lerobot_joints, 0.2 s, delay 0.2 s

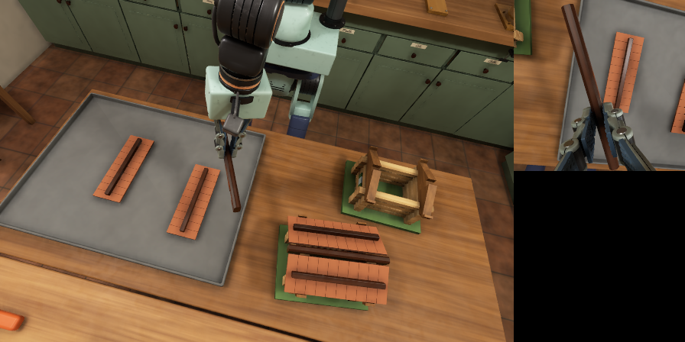R joints -9 25 -14 95 -1 57 -28, 547 -46 221, 6 -11 -99, 42 -90 13, 13. Torso joints 414. Base. Camera 840 53 671, -49 -5 -87, -23 97 8
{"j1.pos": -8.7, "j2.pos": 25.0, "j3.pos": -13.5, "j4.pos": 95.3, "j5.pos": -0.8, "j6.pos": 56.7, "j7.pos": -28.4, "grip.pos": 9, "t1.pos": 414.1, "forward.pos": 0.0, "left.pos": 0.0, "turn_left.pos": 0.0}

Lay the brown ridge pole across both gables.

{"j1.pos": -16.8, "j2.pos": 20.0, "j3.pos": -6.5, "j4.pos": 102.1, "j5.pos": -4.4, "j6.pos": 53.8, "j7.pos": -33.0, "grip.pos": 0, "t1.pos": 414.1, "forward.pos": 0.0, "left.pos": 0.0, "turn_left.pos": 0.0}
